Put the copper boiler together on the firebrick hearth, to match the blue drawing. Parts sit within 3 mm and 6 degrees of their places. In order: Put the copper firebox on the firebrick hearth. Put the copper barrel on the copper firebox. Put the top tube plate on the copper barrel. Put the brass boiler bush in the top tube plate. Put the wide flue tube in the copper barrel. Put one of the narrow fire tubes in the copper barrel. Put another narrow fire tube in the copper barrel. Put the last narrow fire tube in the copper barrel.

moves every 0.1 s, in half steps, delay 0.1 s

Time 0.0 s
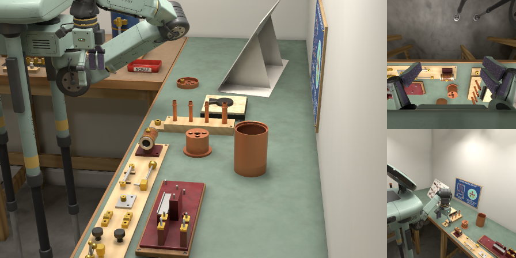C526 R427641632500600500515500599120e482618693

hold
R500494500
R500480500e500482500
R500466500e500466500
R500460500e500458500
R500468500e502466500
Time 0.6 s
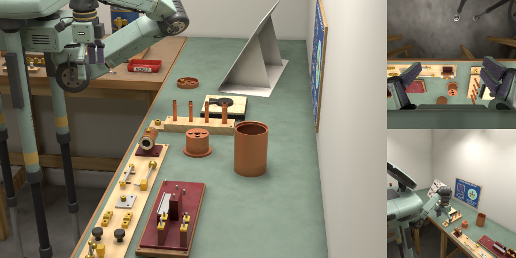C526 R427636632500600500515500599120e482615692

R500482500e502480500
R500496500
hold
hold
hold
B501498500
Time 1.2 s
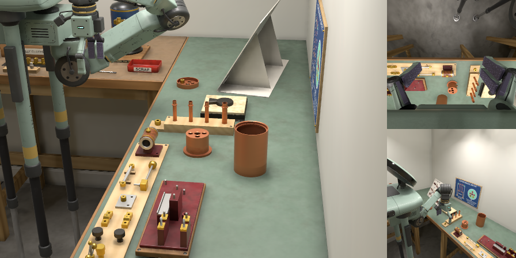C526 R427633632500600500514500599120e482610692

B505492500
B509486499
B510483499
B507487500
hold
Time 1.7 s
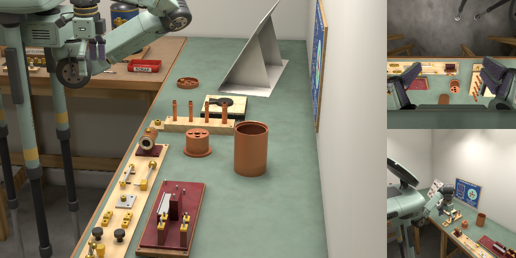C526 R429633626500600500515500599120e484610687

hold
hold
hold
hold
hold
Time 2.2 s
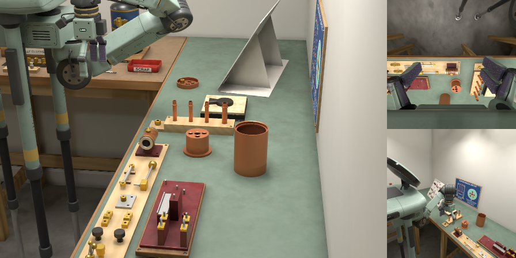C526 R430633625500600500515500599120e485610686

hold
R512506499
R526514498
R550526498e516532523
R572536499e510526549
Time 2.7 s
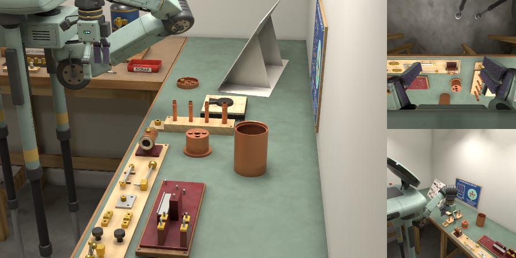C526 R433635625500600500515500599120e486612687

R590546500e499514574
R600552499e501522570
R602554497e496518562
R606554496e498522552
R606552496e491508547
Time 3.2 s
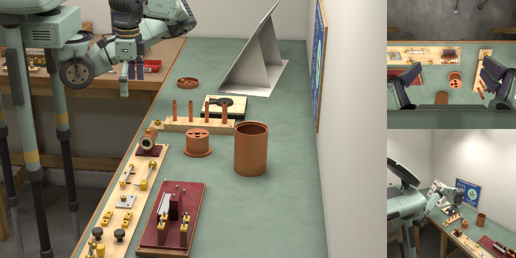C526 R458648624499600500515500599120e487619702

R604552497e495512536
R604552499e504526524
R606554496e509534513
R604554497e499508512
R600554497e499504508
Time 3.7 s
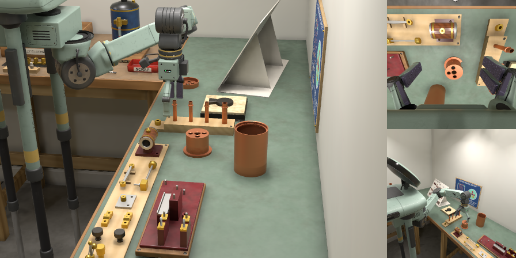C526 R486662623499600500515500599120e488625710

R580552498
R554550498
R530542498
R512532497
R502518498
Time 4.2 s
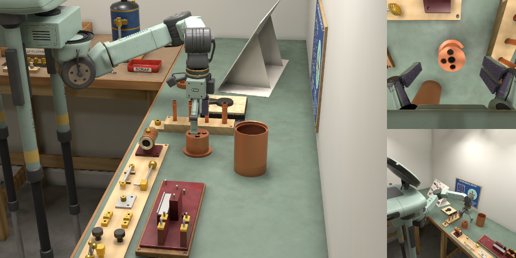C526 R501675623499600500515500599120e489629711

hold
hold
R500498500
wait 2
R498512500500500500480
R496526502500500500464
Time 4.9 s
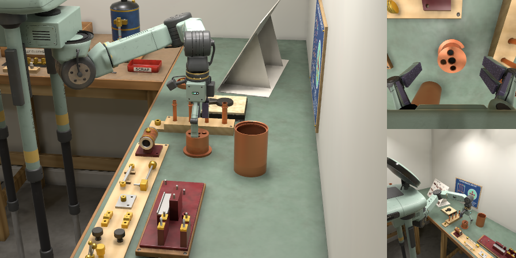C526 R502676623500600500515500599120e489630711

R498534502
R500530502
R500518500
hold
hold
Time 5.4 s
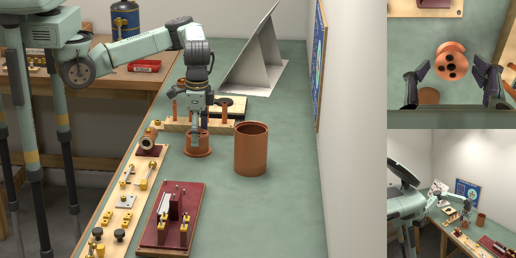C526 R501683623500600500515500599087e489633712

R500500500500500500460
R500500500500500500460
R500500500500500500460
R500500500500500500460
R500500500500500500460
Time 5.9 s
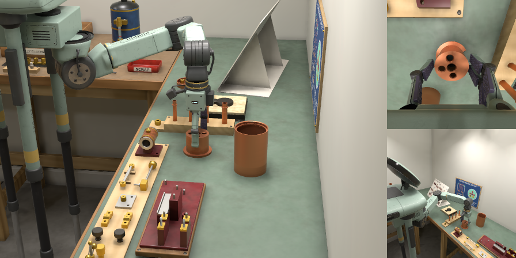C526 R501683623500600500515500599073e489633712

R500500500500500500460
R500500500500500500490
R500500500500500500490
R500500500500500500490
hold
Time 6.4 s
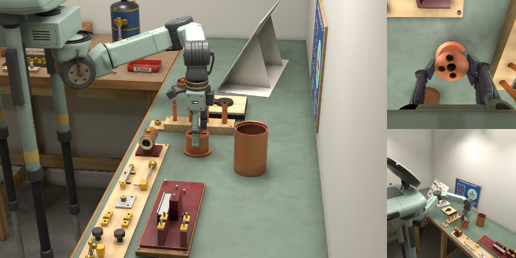C526 R501683623500600500515500599065e489633712

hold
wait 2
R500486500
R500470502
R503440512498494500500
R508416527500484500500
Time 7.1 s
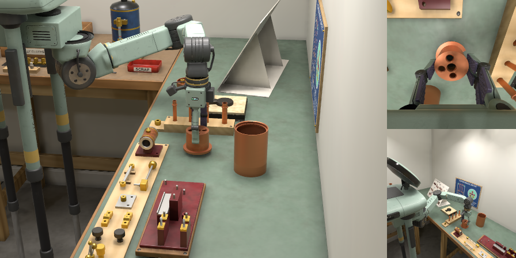C526 R501679623500600500514500599065e489632712

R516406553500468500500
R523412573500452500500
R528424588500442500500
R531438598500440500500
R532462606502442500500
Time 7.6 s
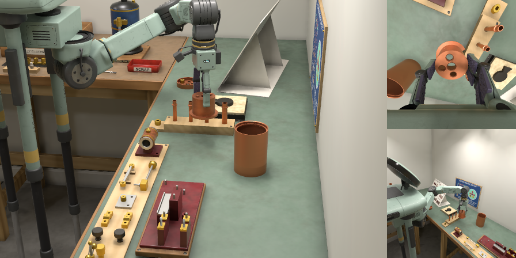C526 R507658641500600499476501597061e481622722

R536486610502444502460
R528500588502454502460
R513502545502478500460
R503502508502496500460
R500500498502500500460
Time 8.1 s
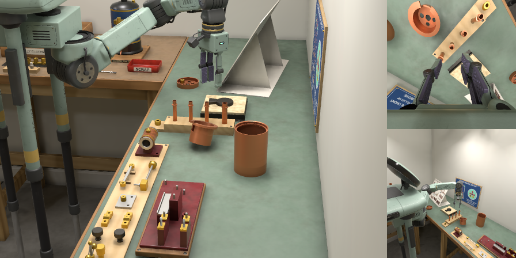C526 R513654661500600500443500582039e471619737

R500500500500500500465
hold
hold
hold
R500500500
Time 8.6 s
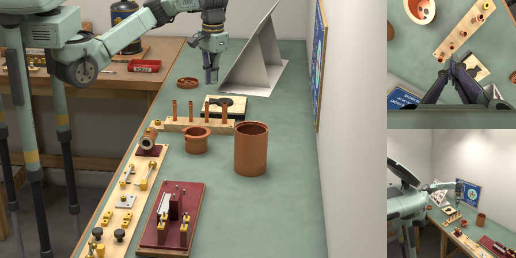C526 R513654661500600500443500582000e471619737

R500500498500496500540
R500500496500488500540
R499502488500474502540
R499502480500458504540
R500502472500446504540
